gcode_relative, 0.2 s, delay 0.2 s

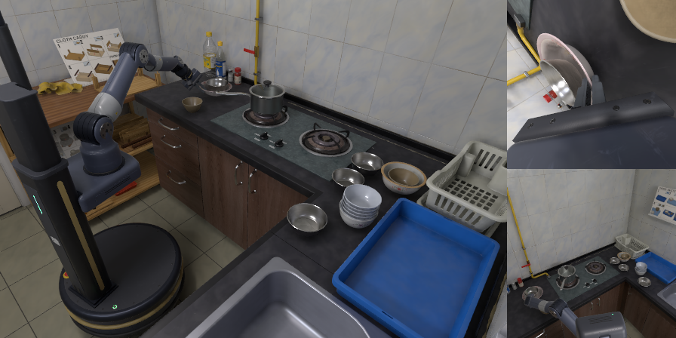R 802 59 63, 59 -29 -75, -67 34 -66, 7. Base. Camera -592 -1088 818, 70 40 -59, 51 -86 2

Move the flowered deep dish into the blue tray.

G91 G1 X-9.6 Y-16.9 Z19.8 A0.3 B0.0 C2.0 S0.0
